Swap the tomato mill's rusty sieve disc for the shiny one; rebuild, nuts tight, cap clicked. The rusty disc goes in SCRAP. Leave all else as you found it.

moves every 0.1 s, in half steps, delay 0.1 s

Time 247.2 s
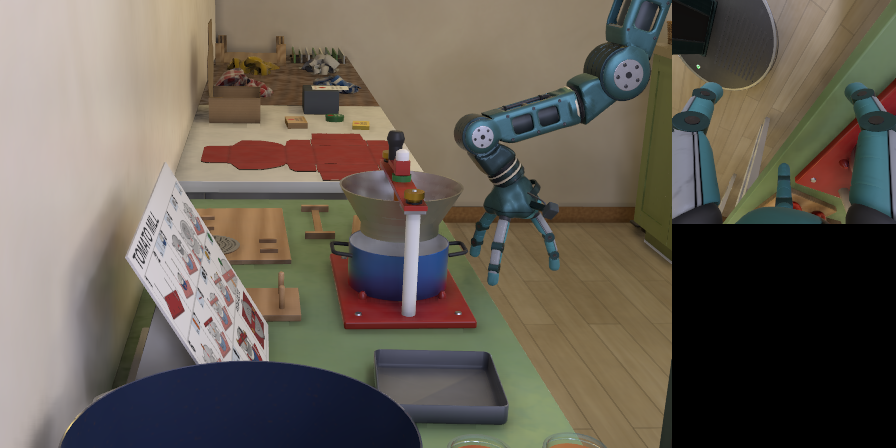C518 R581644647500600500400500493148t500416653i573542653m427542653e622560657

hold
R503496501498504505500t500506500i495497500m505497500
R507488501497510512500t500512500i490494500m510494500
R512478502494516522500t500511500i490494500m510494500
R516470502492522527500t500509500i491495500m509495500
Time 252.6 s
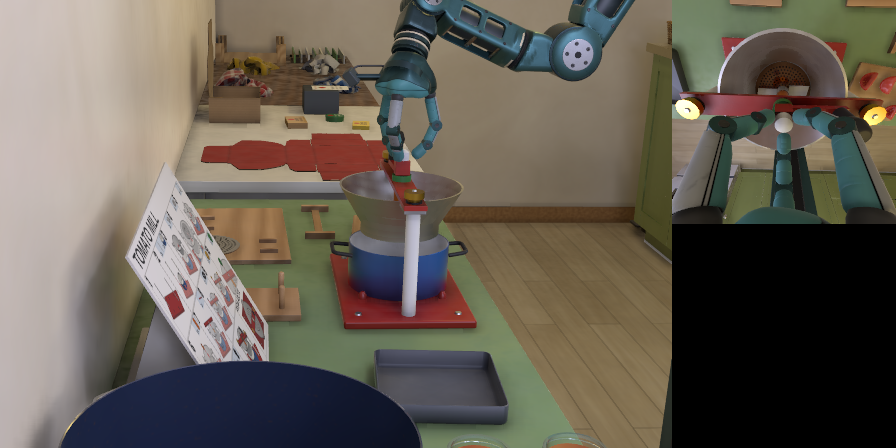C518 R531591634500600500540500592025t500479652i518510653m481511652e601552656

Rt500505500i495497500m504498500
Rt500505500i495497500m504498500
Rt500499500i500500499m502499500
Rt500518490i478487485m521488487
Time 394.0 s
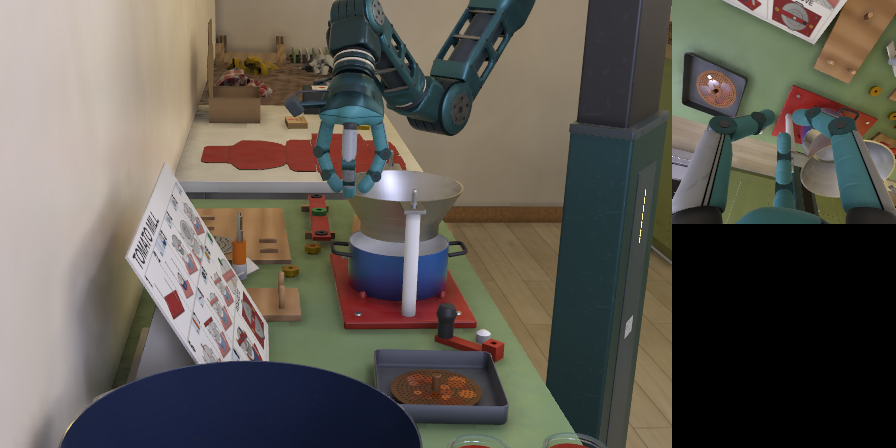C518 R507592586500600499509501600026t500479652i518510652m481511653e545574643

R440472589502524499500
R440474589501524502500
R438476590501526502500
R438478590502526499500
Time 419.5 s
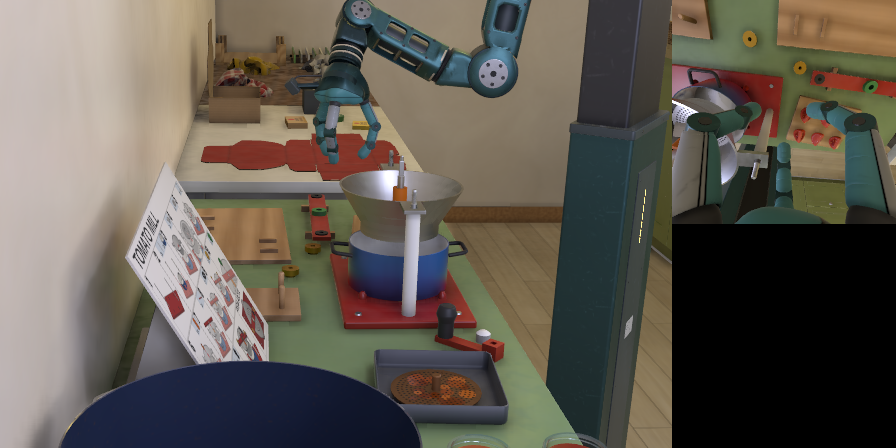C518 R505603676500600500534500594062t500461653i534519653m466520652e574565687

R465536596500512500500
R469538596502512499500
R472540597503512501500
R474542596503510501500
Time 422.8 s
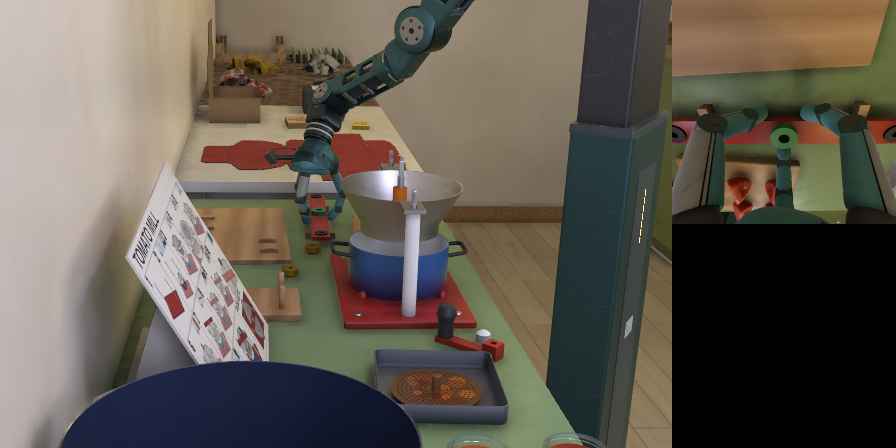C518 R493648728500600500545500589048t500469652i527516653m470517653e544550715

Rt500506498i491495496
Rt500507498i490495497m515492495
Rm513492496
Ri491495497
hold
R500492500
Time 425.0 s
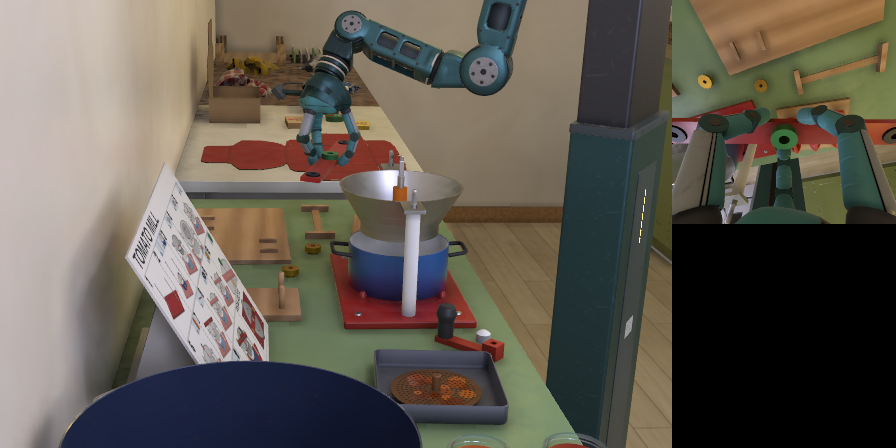C518 R499607691500600501567499574042t500473651i523513651m470517653e574565689

R528456423498496501500
R530458422497494499500
R531460421499494498500
R536462421499492498500
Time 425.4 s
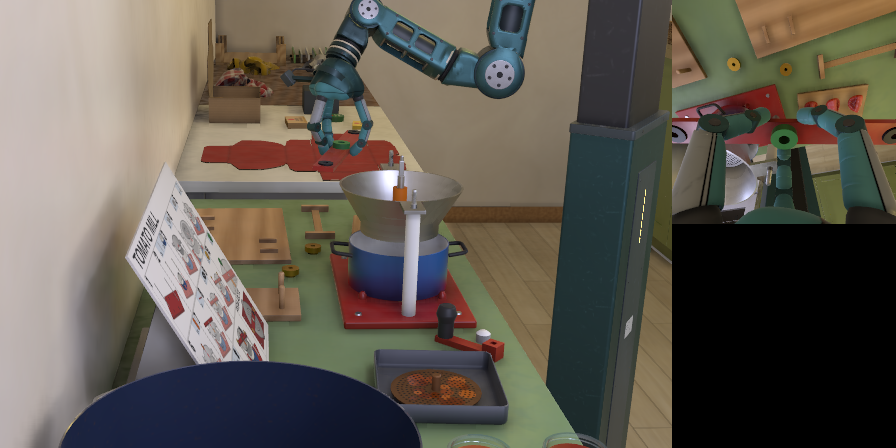C518 R504599676499600500565500576042t500473651i523513651m470517653e577565687

R536462421500490500500
R538464422500490500500
R543464423499488498500
R546466424497486499500
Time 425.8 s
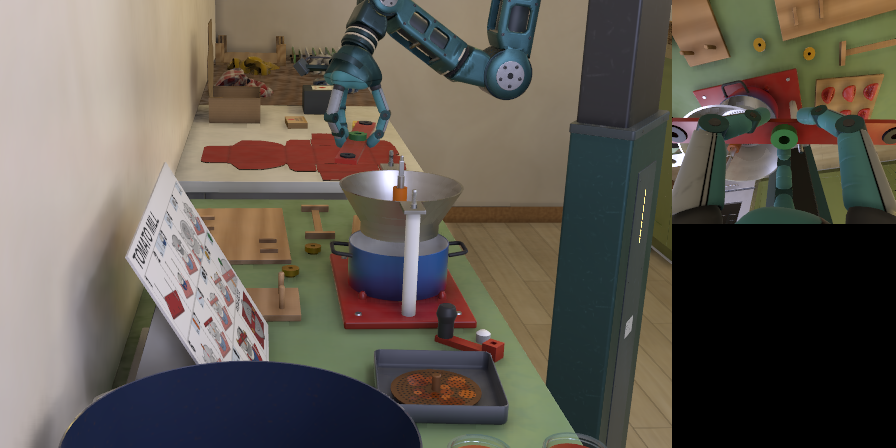C518 R511592660500600501560499580042t500473651i523513651m470517653e579565685

R546470426498486501500
R547474427500486500500
R548478429499484498500
R545488437497484499500
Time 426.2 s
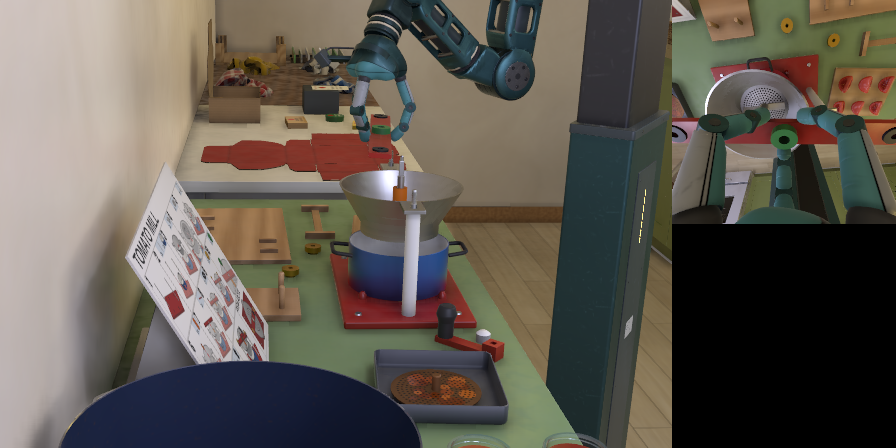C518 R521586644499600501552500585042t500473651i523513651m470517653e579565683

R537502449497488499500
R525514467499492498500
R512522486
R503518497500498500500
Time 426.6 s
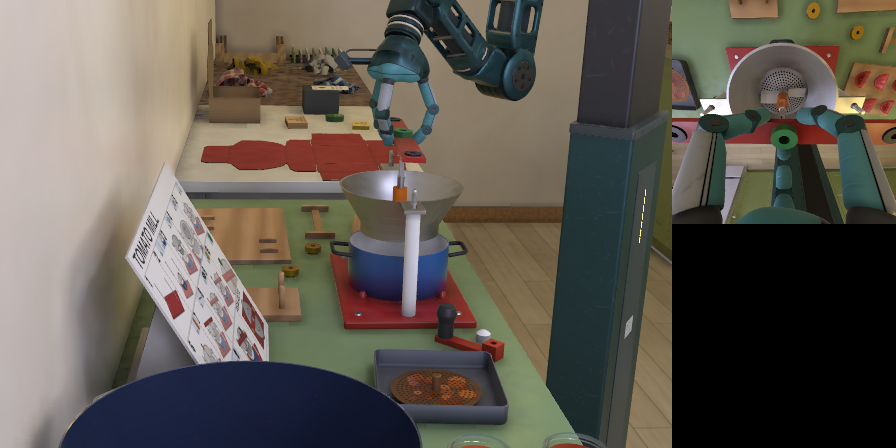C518 R528586634500600500544500590042t500473651i523513651m470517653e580565682

R501510502
hold
hold
hold
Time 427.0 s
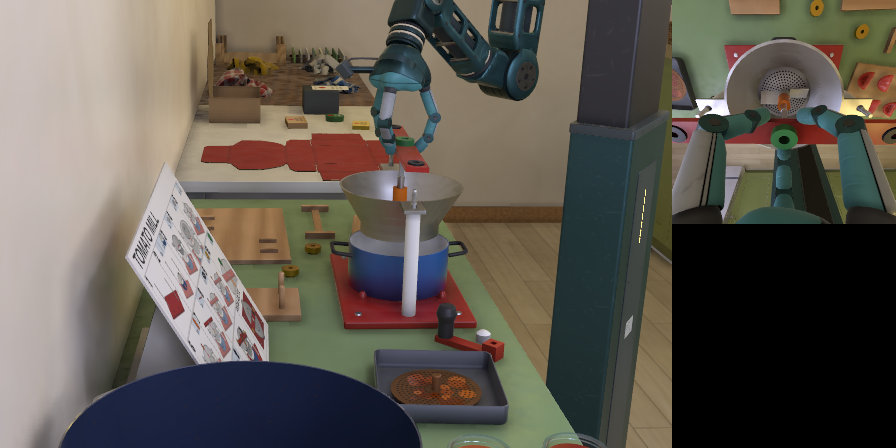C518 R529588633500600500543500590042t500473651i523513651m470517653e581565683

R498502501499500498500
R497508499498498496500
R497512499498498496500
R498514501
R500516500
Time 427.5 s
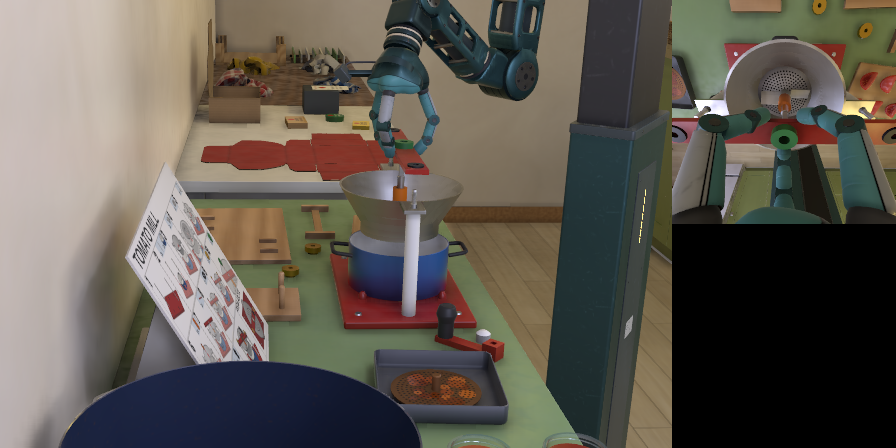C518 R528590633502600500542500591042t500473651i523513651m470517653e581565683

R500516500
R500514500
R501514502
R500514500
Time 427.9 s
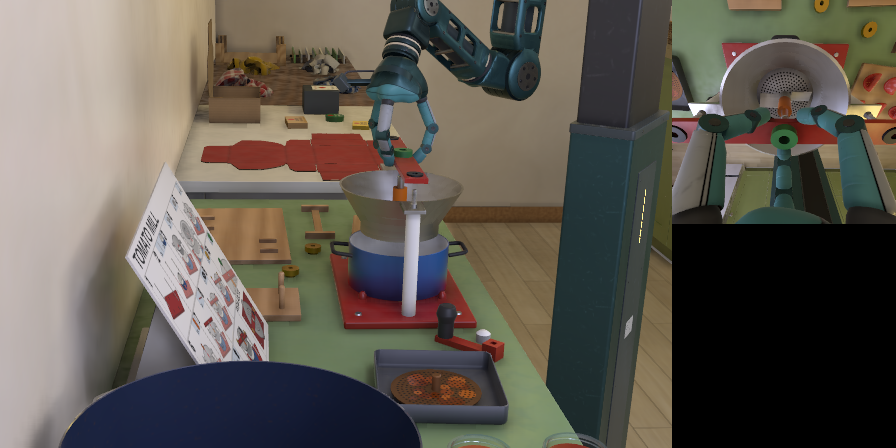C518 R528593633502600500542500591042t500473651i523513651m470517653e582566684

R500516500
R500516500
R501516502
R500514500
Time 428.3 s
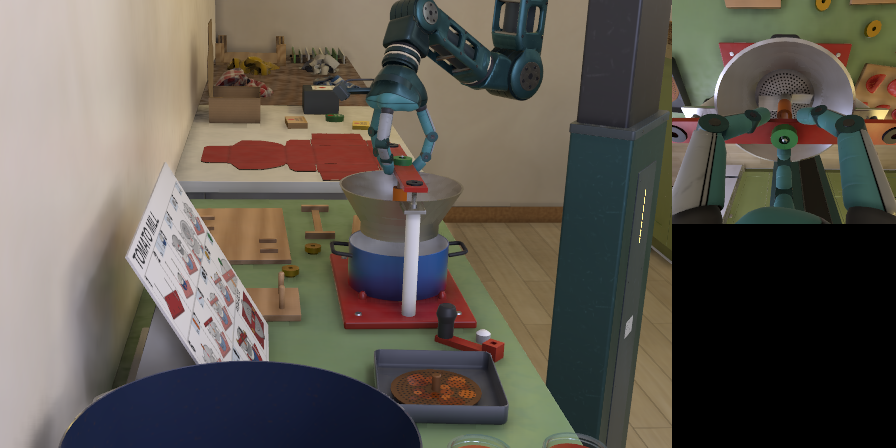C518 R528597633502600500542500591042t500473651i523513651m470517653e584566685

R500514500
R500514500
R502518499
R500518500
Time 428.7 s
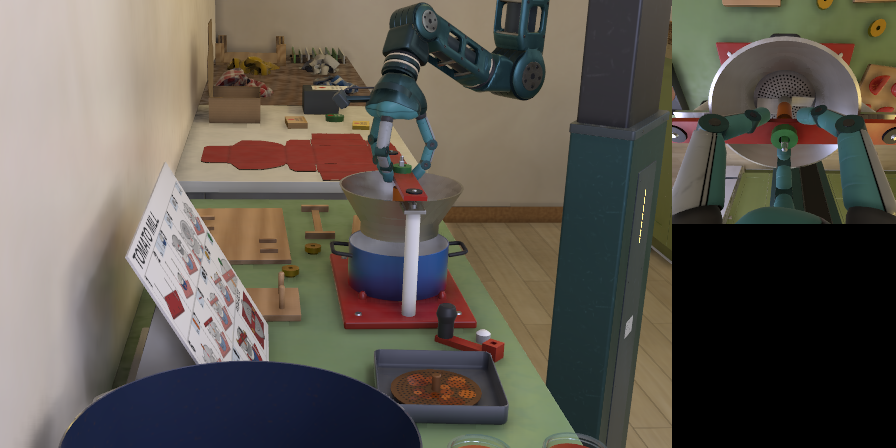C518 R528600633502600500542500591042t500473651i523513651m470517653e585566686

R501516502
R501510502
hold
hold
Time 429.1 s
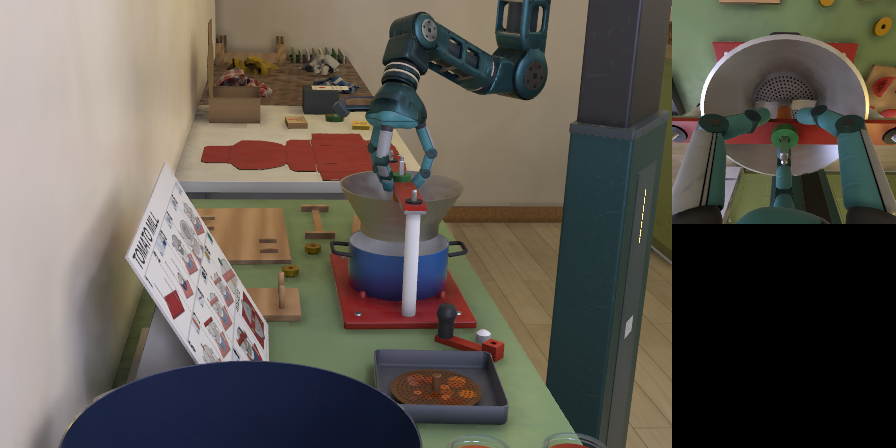C518 R528604633502600500542500591042t500473651i523513651m470517653e586566687

R500500500
Rt500500499i498499499m510494497
Rt500493501i506503501m502499499
Rt500489501i511506501m496502499
Rt500489501i511507501m495503499
Rt500492501i510506501
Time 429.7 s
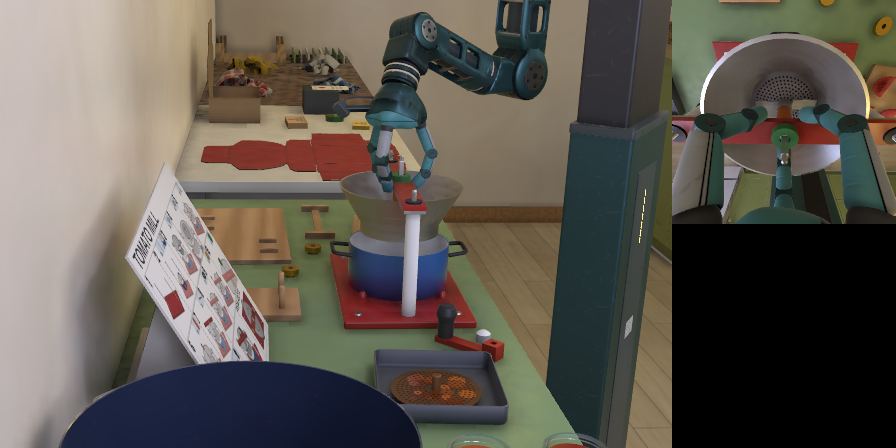C518 R528604633502600500542500591050t500467652i527516652m469518653e586566687

Rt500497501i504502501
hold
hold
R500498500
R500492500
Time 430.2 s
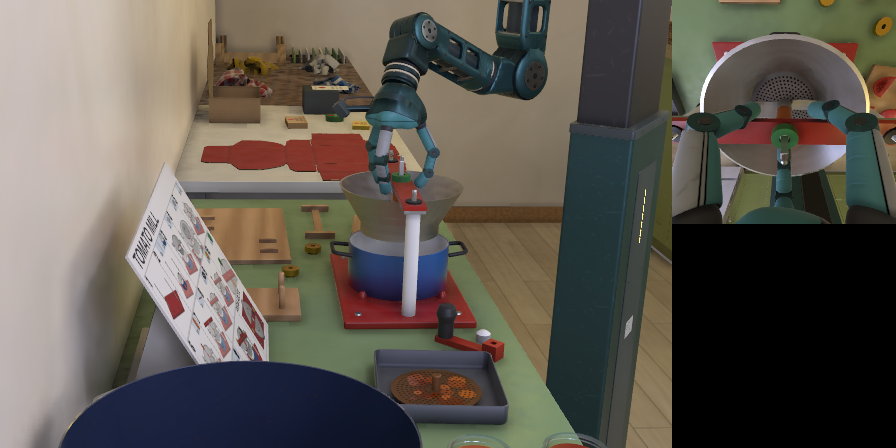C518 R528604633502600500542500591064t500460653i535520653m465520652e586566687

R500472500
R500450500501500502500
R499436498
R496432500501498502500
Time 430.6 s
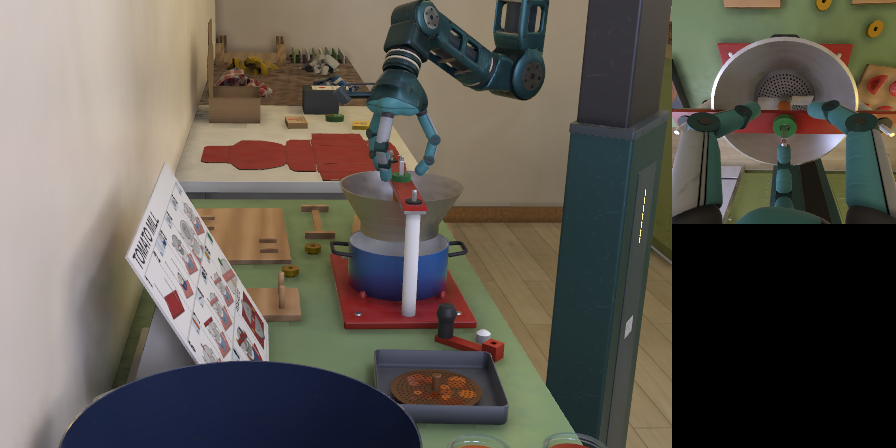C518 R528597633501600500542500591064t500460653i535520653m465520652e584566686

R472436506501492502500
R445446513501486502500
R416472523500484500500
R402500529500486500500
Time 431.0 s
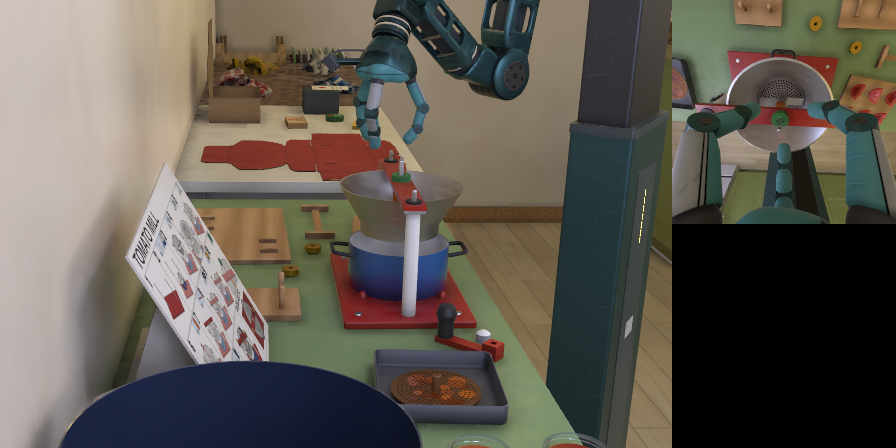C518 R521584635499600500536501593064t500460653i535520653m465520652e576565680

R399526533502488499500
R405544532500488500500
R418560531500488500500
R428572531501488502500
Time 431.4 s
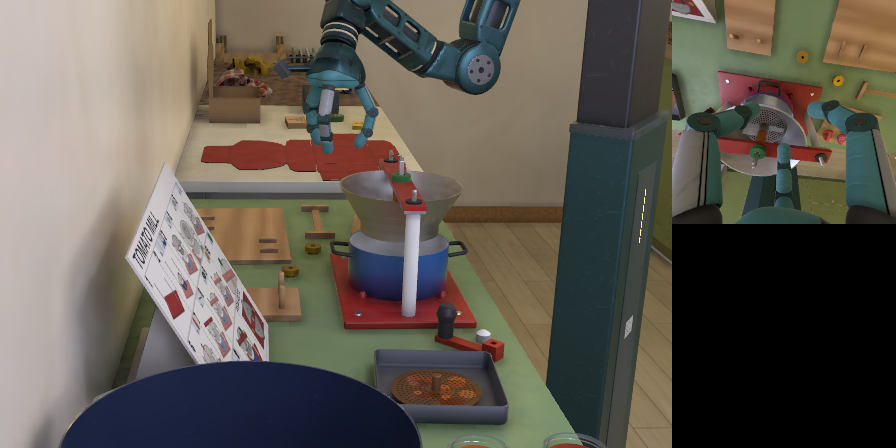C518 R501591642501600500528500596064t500460653i535520653m465520652e563562678

R438584529501490502500
R448594525499490503500
R459600520499490503500
R470604515500492500500
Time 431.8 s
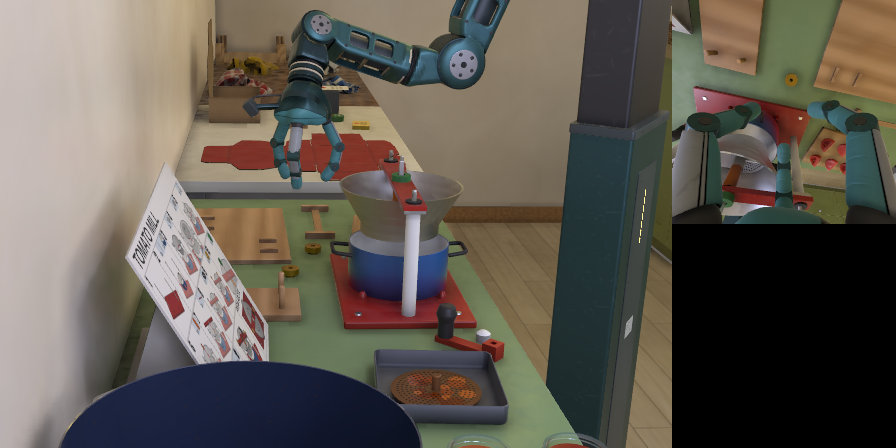C518 R488611648500600500519500598064t500460653i535520653m465520652e555560680

R479606511500492500500
R486608508501492502500
R493594505
R499576503501496502500
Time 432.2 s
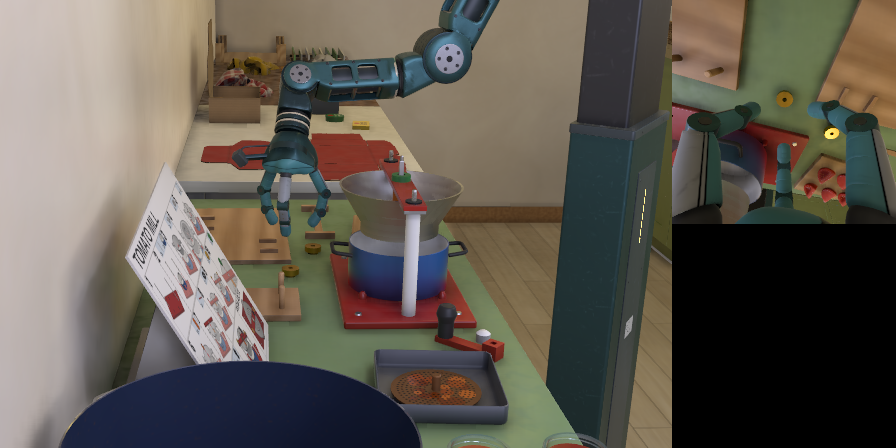C518 R484631650501600500514500599064t500460653i535520653m465520652e550558679

R500544500
R502516499
hold
hold
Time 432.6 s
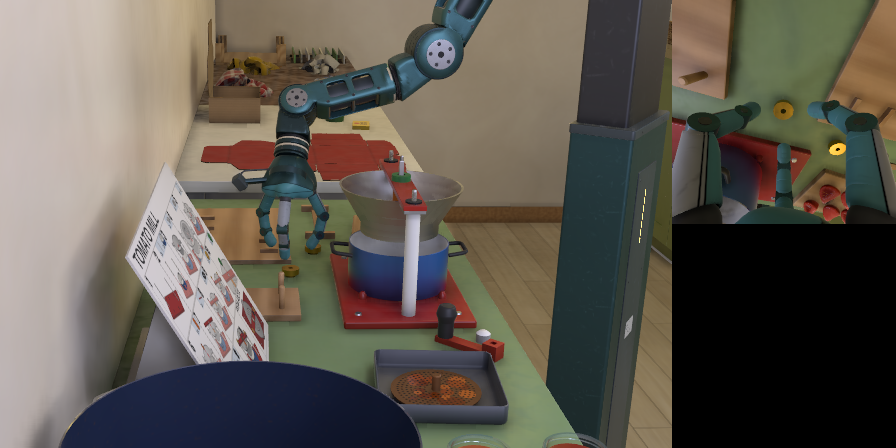C518 R484638650500600500513500599064t500460653i535520653m465520652e546556679

R503520501t500504500i497498500m502499501
R503542501t500509500i492496500m507496501
R503548501t500506499i490494499m510494500
R500540500498500501500t500506500i495497500m505497500
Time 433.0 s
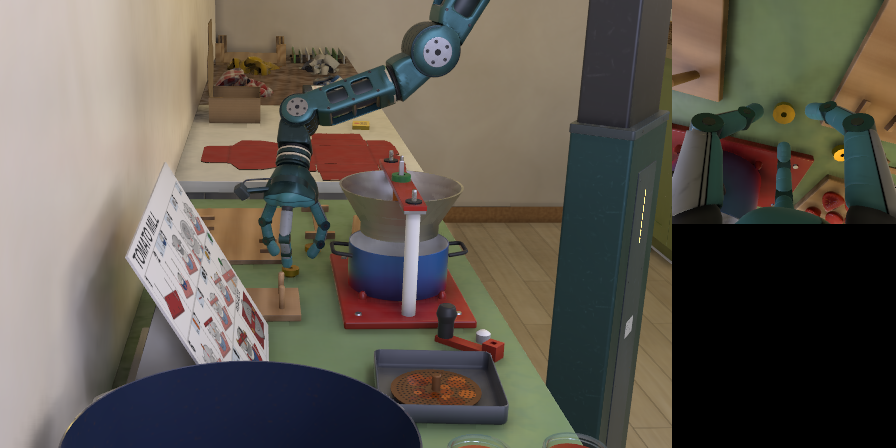C518 R485645650500600500513499599051t500467653i529517653m470517653e543554678

R500530500t500504500i496498500m505497500
R500520500t500505499i497498499m504498499
R500510500t500502500i498499500m502499500
hold
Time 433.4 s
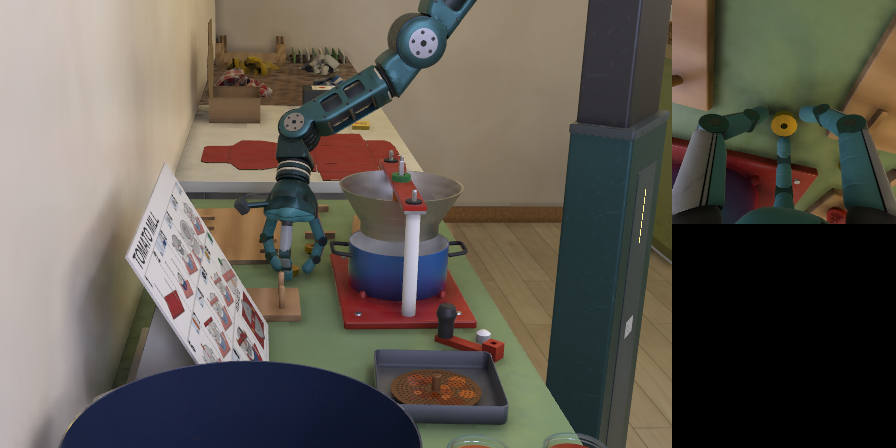C518 R485650650500600500513500599041t500471652i525515652m475515652e538551677

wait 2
Rt500503500i498499500m503498500
Rt500506500i496497500m505497500
hold
Rt500506500i496497500m505497500
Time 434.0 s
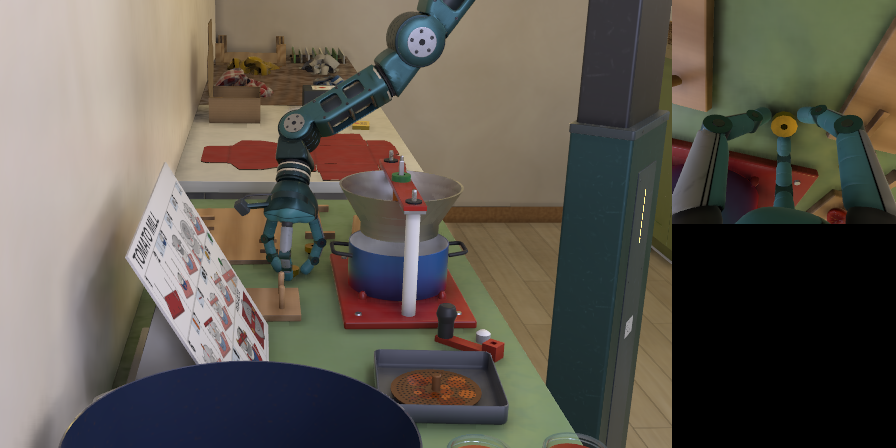C518 R485650650500600500513500599035t500475653i523513653m478513653e538551677

Rt500506500i496497500m505497500
Rt500506500i495497500m505497500
Rt500502499i499499499m502499499
Rt500506497i493496496m508495496
Rt500511494i486492492m514492492
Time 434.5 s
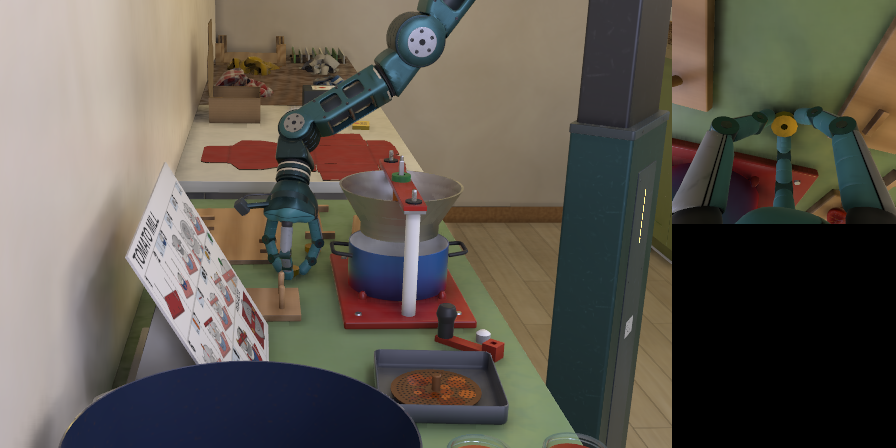C518 R485649650500600500513500599028t500479654i520512653m481511654e538551677

Rt500514493i483490491m517490490
hold
Rm516491492
hold
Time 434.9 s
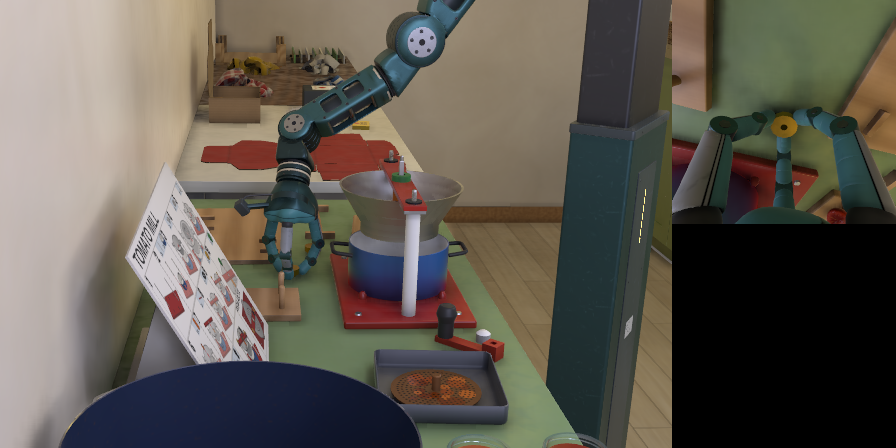C518 R485650650500600500513500599025t500480652i519511652m482510652e538551677

hold
R499474498t500518491i479488488m521488487
R501450497t500520490i477487487m523487486
R504422494500498500500
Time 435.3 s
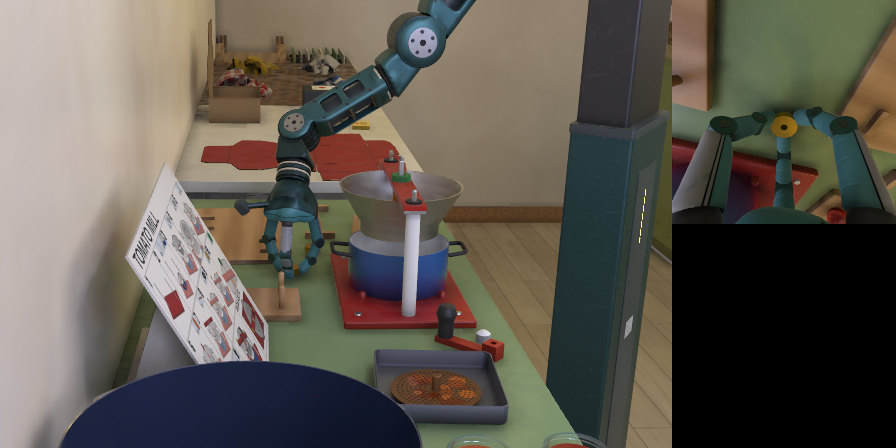C518 R485648650500600499513501599025t500480652i519511652m482510652e540552678

R509406490500494500500
R511396480500490500500
R514396472500488500500
R516398462500486500500
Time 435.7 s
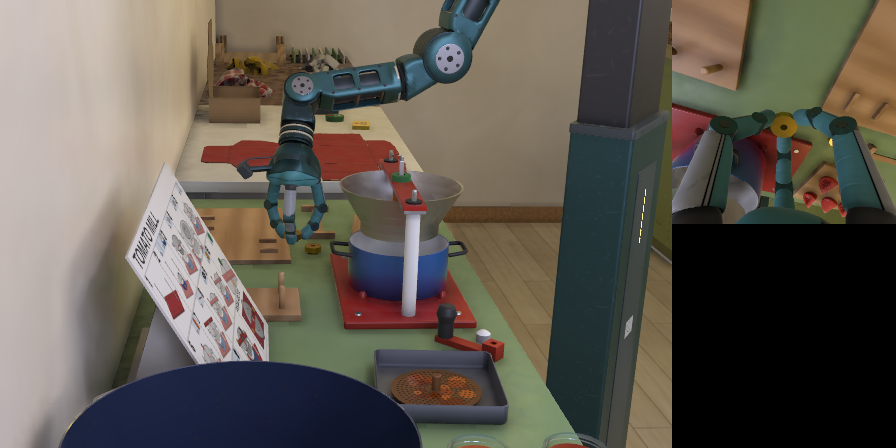C518 R486630647500600499509501600024t500480652i518511652m483510652e551558679

R524404455502482499500
R530408448501480497500
R536414443499478498500
R541420439499476498500
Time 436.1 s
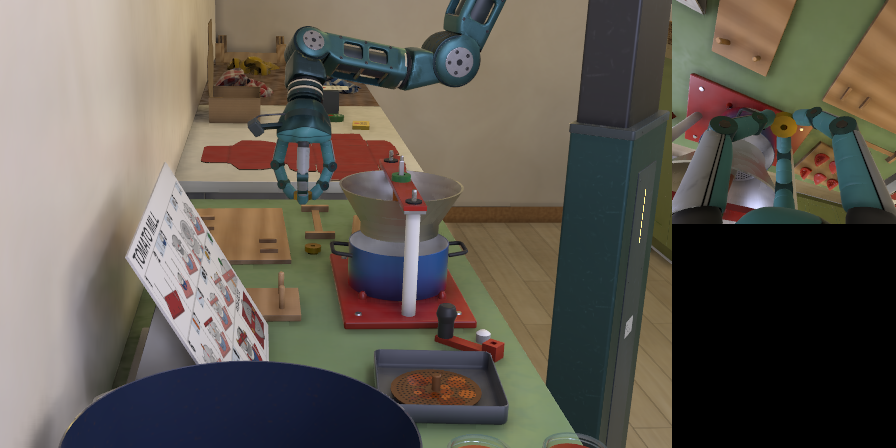C518 R491610639500600500498500600024t500480652i518511652m483510652e553559676

R548426436500472500500
R554434433500472500500
R560440433499470498500
R565446433499468498500
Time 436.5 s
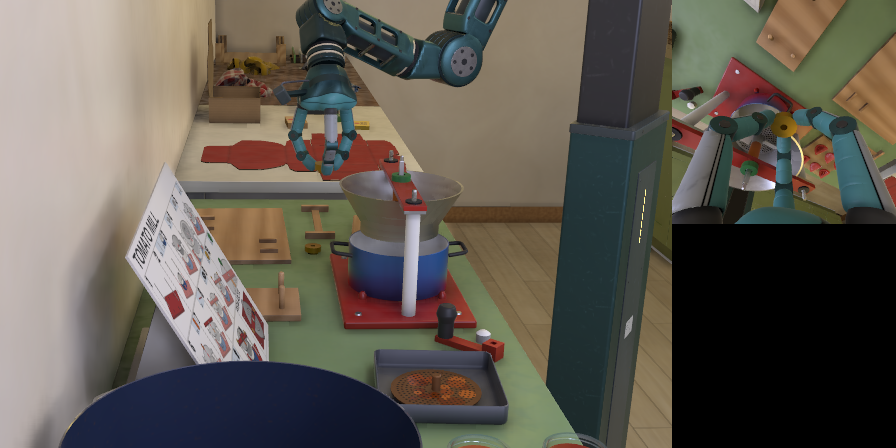C518 R501595626499600500479500598024t500480652i518511652m483510652e553558670

R570452435499466498500
R577460436500466500500
R582466438500466500500
R585480444499464498500
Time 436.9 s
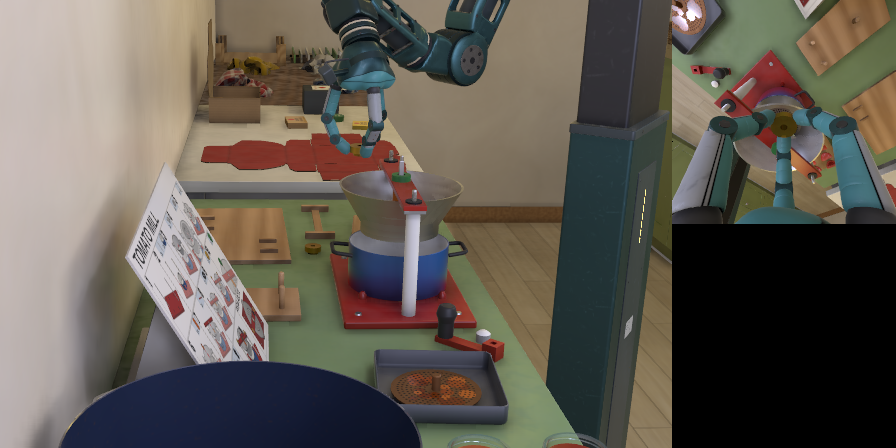C518 R515584612500600500456500590024t500480652i518511652m483510652e554556663

R584494448499464498500
R568516462499472498500
R543536479500482500500
R518536492499492498500
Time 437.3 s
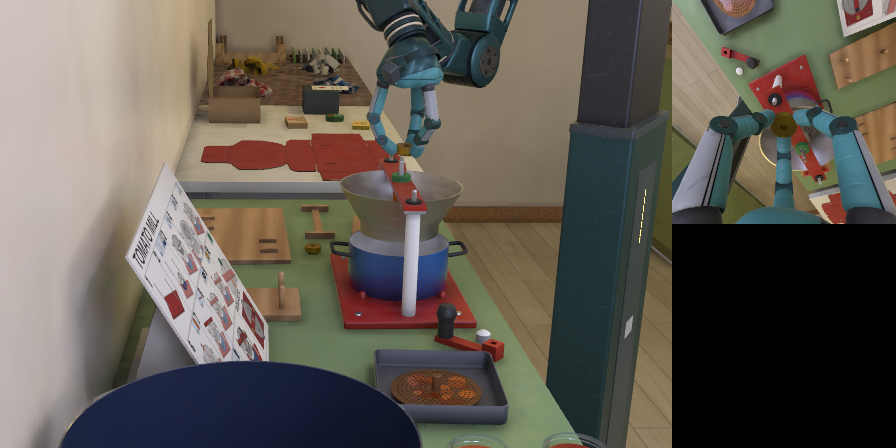C518 R531583601500600500436500577024t500480652i518511652m483510652e559556658

R506518498499496498500i478486487m522486487
Ri478486487m522486487
Ri478486487m522486487
Ri478486487m522486487
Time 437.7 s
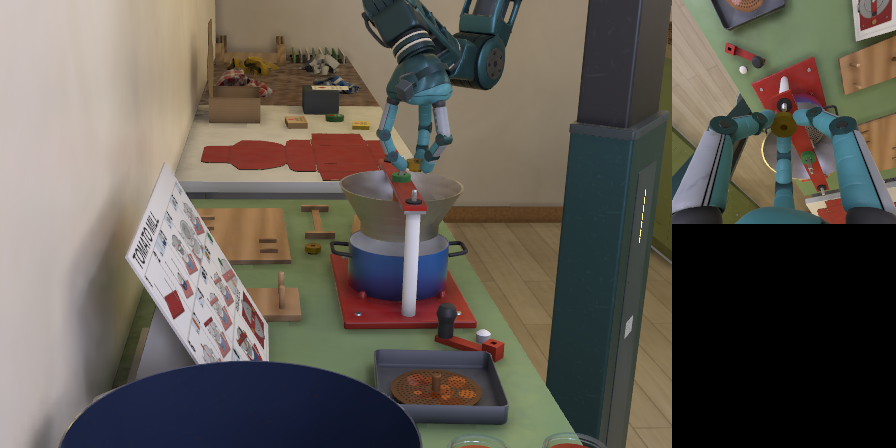C518 R534588600500600500433500574024t500480652i518511652m483510652e561557658

R501504502500494500500i478486487m522486487
R501514502500486500500i478486487m522486487
R501522502500482500500i478486487m522486487
R498522501500480500500i478486487m522486487
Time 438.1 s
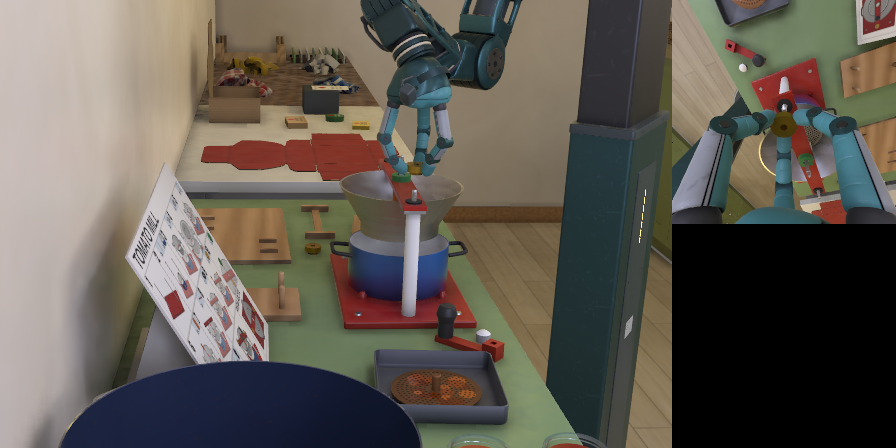C518 R534590600500600500429500570024t500480652i518511652m483510652e561557658

R500522500500484500500i479486487m522486487
R500520500i479486487m522486487
R501516502i479485487m522486487
R501510502i479485487m522486487
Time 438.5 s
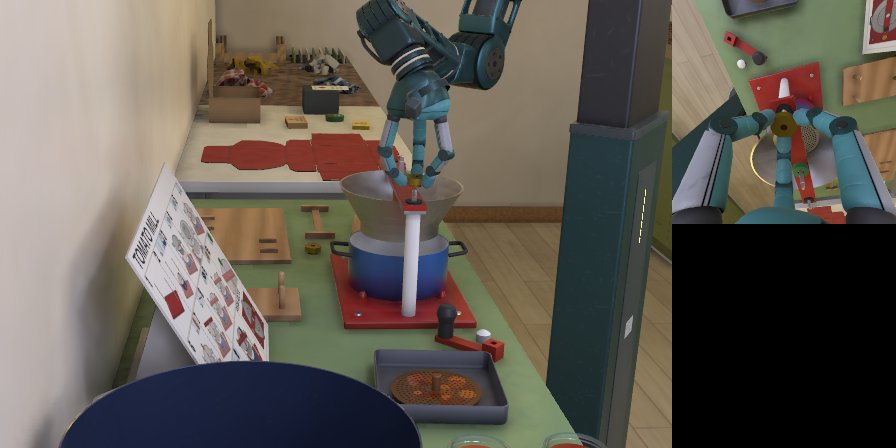C518 R534594600500600500423500563024t500480652i518511652m483510652e561557658

R500508500i479485487m522486487
R500508500i479485487m522486487
R500506500i479485487m521486486
Ri479485487m521486486
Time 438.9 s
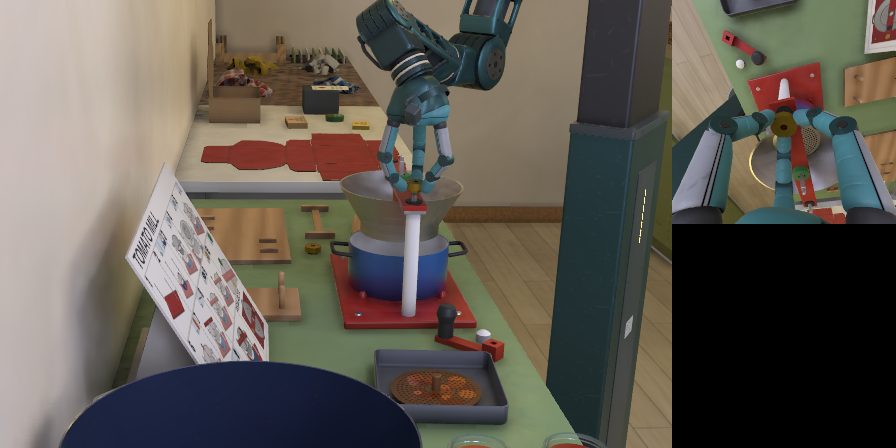C518 R534596600500600500423500564024t500480652i518511652m483510652e561558659

Ri479485487m521485487
Ri479485487m521486487
Ri479485487m521486487
R500502500i479485487m521485487
R500508500i479485487m521485487
R500512500i479485487m521485487
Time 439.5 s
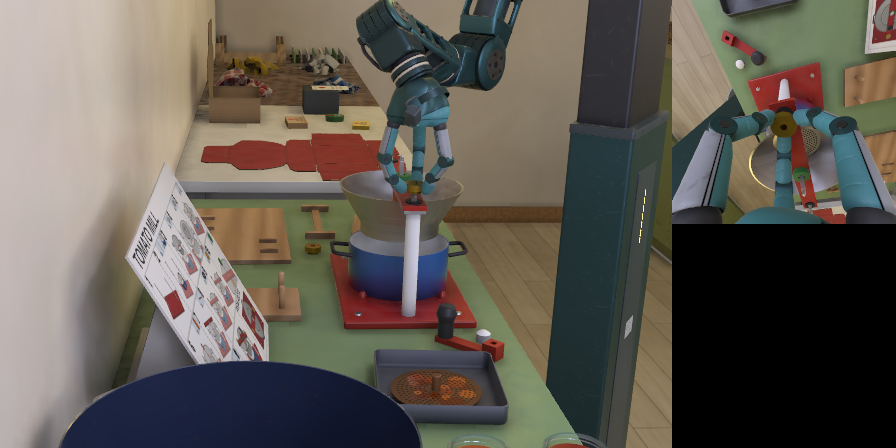C518 R534597600500600500423500564024t500480652i518511652m483510652e562558659

R500510500i479485487m521485487
R500506500500510500500i479485487m521485487
R500502500500526500500i479485487m521485487
R501500502500554500500i479485487m521485486
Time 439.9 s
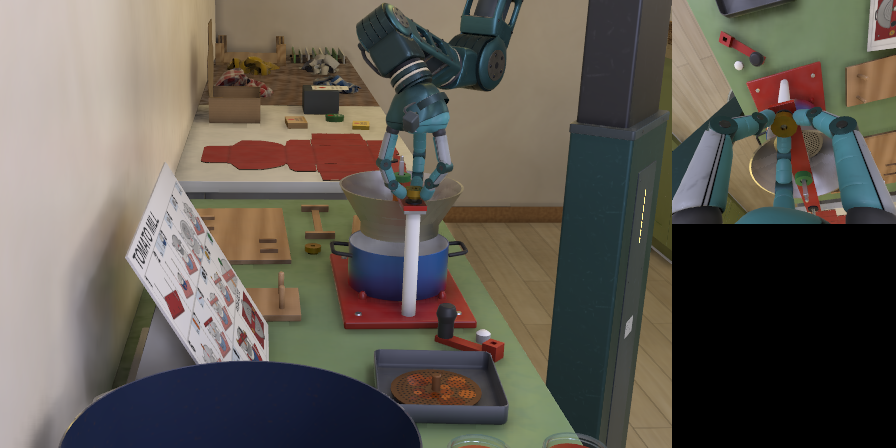C518 R534598600501600500426500567024t500480652i518511652m483510652e562558660

R501500502501582502500i479485487m521485486
R500500500501598502500i479485487m521485486
R501500502500604500500i479485488m521485487
R501500502498604501500i479485487m521485486
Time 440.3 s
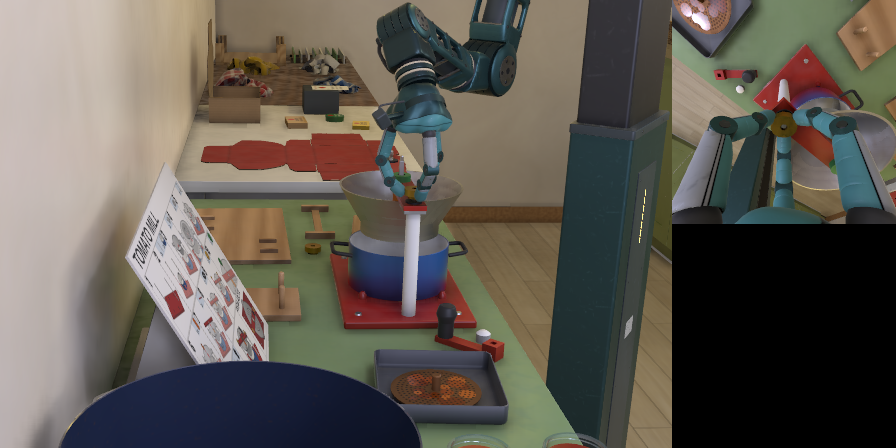C518 R534598600500600501475500597024t500480652i518511652m483510652e568561665

R501500502500602500500i480485487m521485486
R500500500500574500500i480485487m521485486
Ri480485487m521485486
R500500500501508502500i480484487m521485486
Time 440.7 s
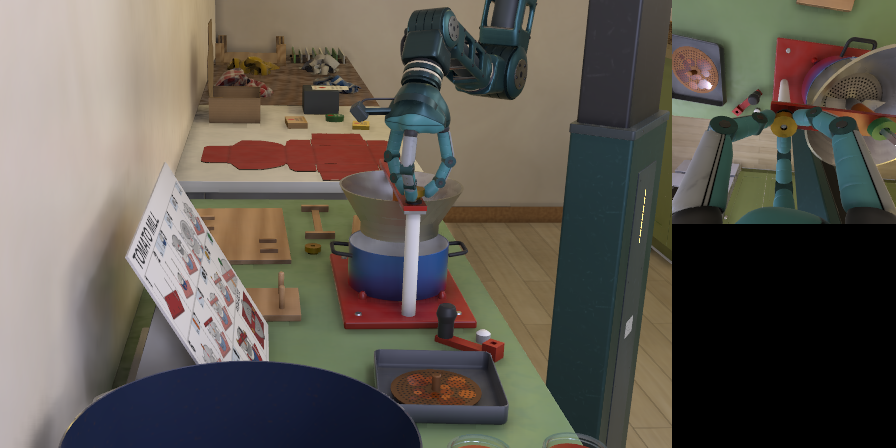C518 R534598600500600500535500594024t500480652i518511652m483510652e574563669

Ri480484487m521485486
Ri480484487m521485486
Rt500518491i481486489m519486488
Rt500509497i491493496m509493496
Rt500499500i500500501m500500501
R498498501500498500500t500499500i501500500m499500500
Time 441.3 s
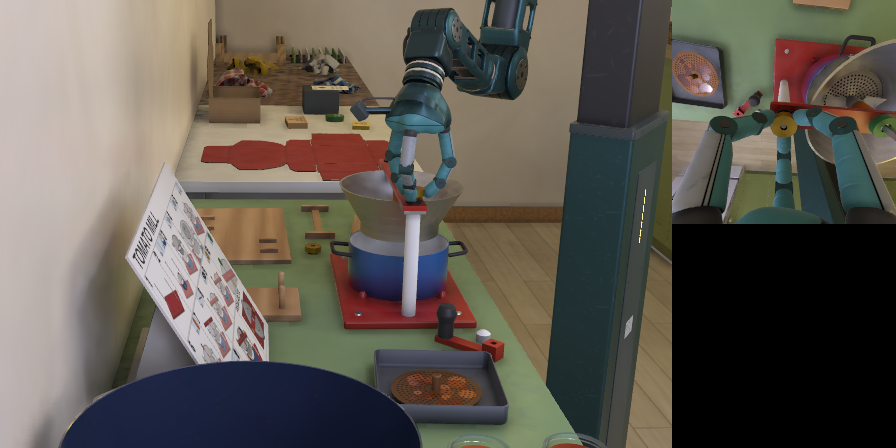C518 R534598600500600500535500594025t500480652i518511652m483510652e574563669

R498496501t500498499i501501499m499501499
R500496500500488500500t500499499i502501499m499501499
R500496500500472500500t500497499i503502499m497502499
R500498500500454500500t500491500i508505500m491505500
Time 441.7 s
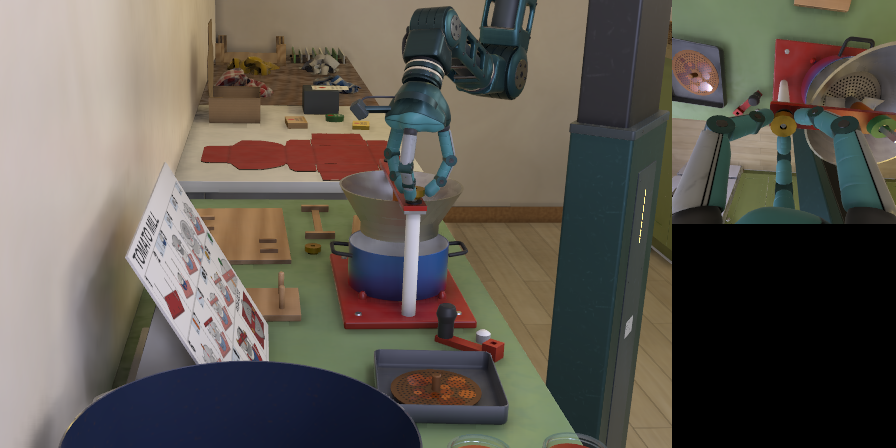C518 R534598600500600500532500595030t500477652i520512652m480511652e574563669

R500500500500438500500m492505500
R500500500499428498500i505503501
R500500500499426498500
R497500508500448500500
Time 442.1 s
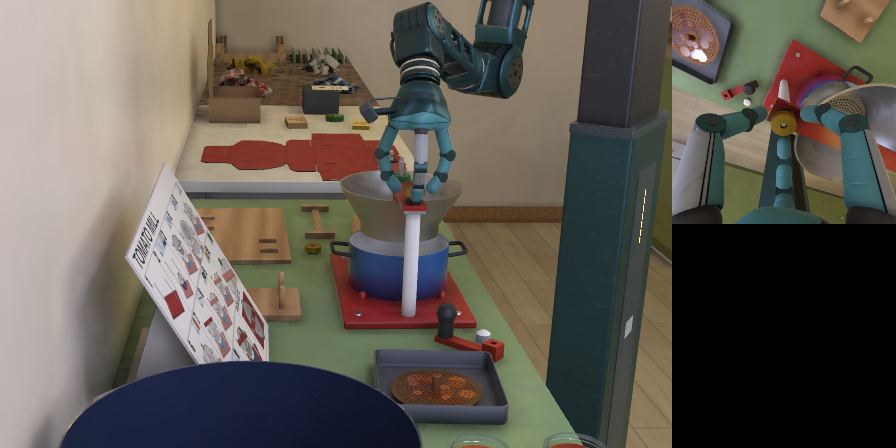C518 R534598600500600500492500600047t500468652i527516652m473516652e570562667

R492498517500476500500
R484498518
R474498516
R468500516
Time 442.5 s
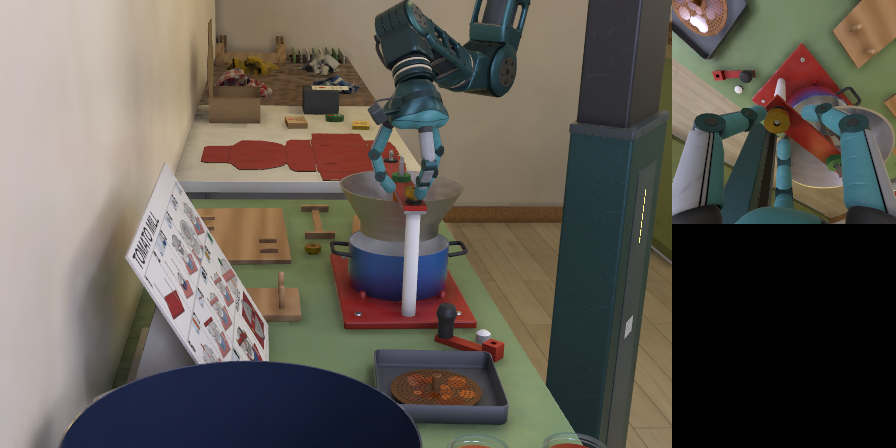C518 R532597602500600499468501595049t500467652i528516653m472516652e568561666

R467502521
R476502530t500505499
R491500539t500507499
R507500543
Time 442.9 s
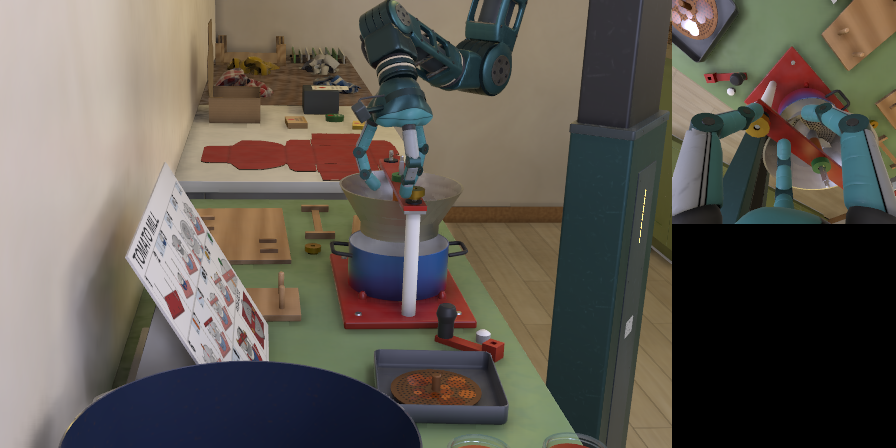C518 R526597606500600499469501595051t500463653i528516653m472516652e566561667

R525500537t500507499
R539502525
R544502507
R536500489t500498500
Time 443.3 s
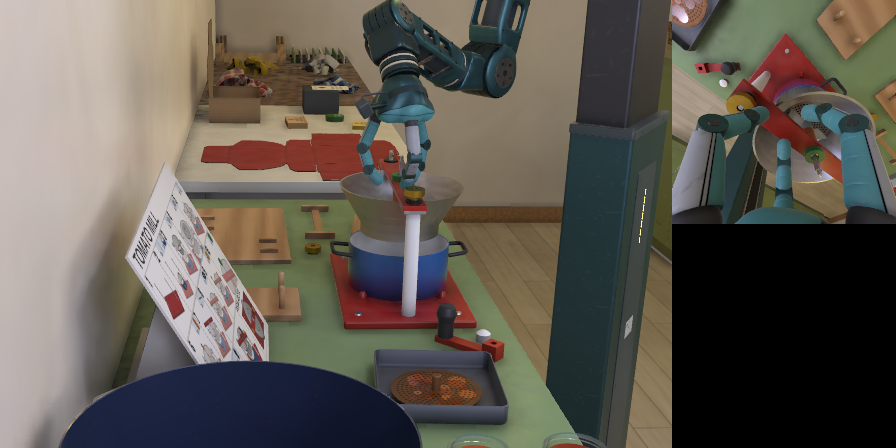C518 R530597613500600499469501595046t500471652i528516653m472516652e570563672

R526500476t500496501
R513502468
R502500464500500500500t500493502
R489500464t500492502
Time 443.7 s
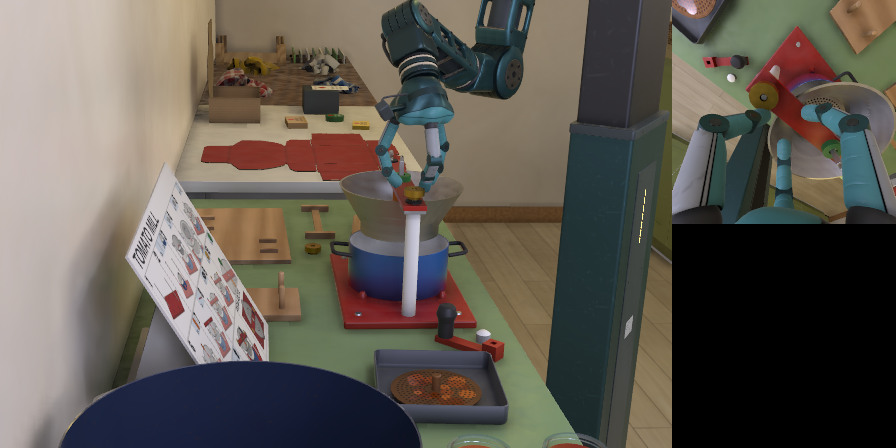C518 R536598610500600500469500595044t500474651i528516653m472516652e572563672

R474498465t500491502
R461500475t500494501
R458502490
R462500508t500501500
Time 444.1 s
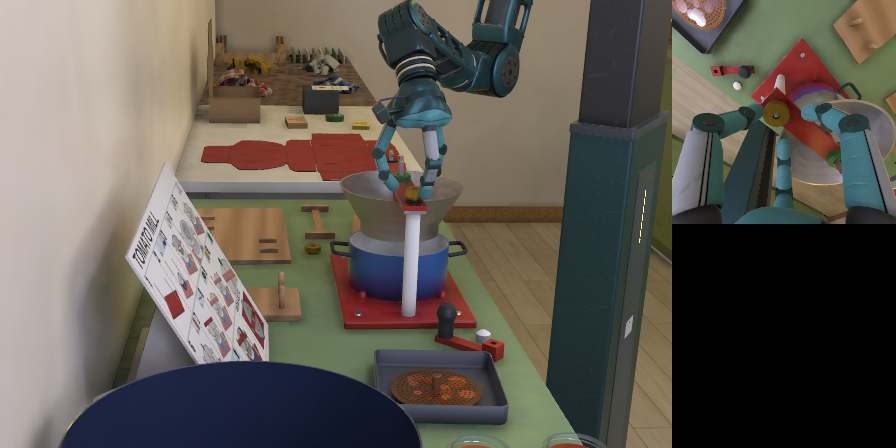C518 R533598603500600500468500595051t500463653i528516653m472516652e568562667

R470498522t500502499
R483498531t500503499
R495500535t500505499
R510502537t500507499
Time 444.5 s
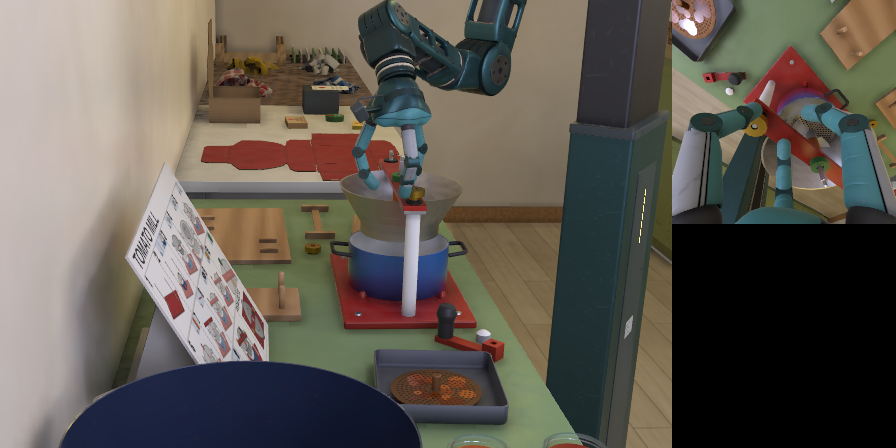C518 R526597606500600499469501595053t500461653i528516653m472516652e566561667

R525502537t500508499
R543502529t500508498
R549500512
R544500490
